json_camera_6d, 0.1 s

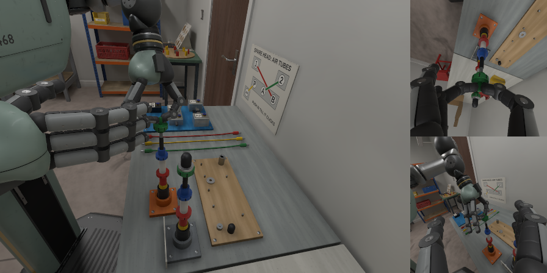R -152 -42 272, 38 -43 82, 90 39 -21, 126, tips 0 -75 145, 23 74 147, 0 74 147, -23 74 147. L -98 -29 434, 11 98 18, 84 -19 51, 2, tips 0 12 128, 23 -79 145, 0 -8 130, -23 -79 145. Base. Camera 503, 9 -82 -56
{"right": {"position": [-0.152, -0.042, 0.272], "rotation": [0.228, -0.816, -0.532, 0.898, 0.387, -0.209], "gripper": 0.126, "thumb": [0.000, -0.075, 0.145], "index": [0.023, 0.074, 0.147], "middle": [0.000, 0.074, 0.147], "ring": [-0.023, 0.074, 0.147]}, "left": {"position": [-0.098, -0.029, 0.434], "rotation": [-0.533, -0.096, 0.841, 0.839, -0.189, 0.510], "gripper": 0.002, "thumb": [0.000, 0.012, 0.128], "index": [0.023, -0.079, 0.145], "middle": [0.000, -0.008, 0.130], "ring": [-0.023, -0.079, 0.145]}, "base": [0.000, 0.000, 0.000]}

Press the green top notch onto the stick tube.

{"right": {"position": [-0.151, -0.042, 0.272], "rotation": [0.228, -0.817, -0.530, 0.898, 0.386, -0.209], "gripper": 0.126, "thumb": [0.000, -0.075, 0.145], "index": [0.023, 0.074, 0.147], "middle": [0.000, 0.074, 0.147], "ring": [-0.023, 0.074, 0.147]}, "left": {"position": [-0.099, -0.021, 0.440], "rotation": [-0.533, -0.095, 0.841, 0.839, -0.189, 0.511], "gripper": 0.000, "thumb": [0.000, 0.005, 0.123], "index": [0.023, -0.079, 0.145], "middle": [0.000, 0.006, 0.121], "ring": [-0.023, -0.079, 0.145]}, "base": [0.000, 0.000, 0.000]}
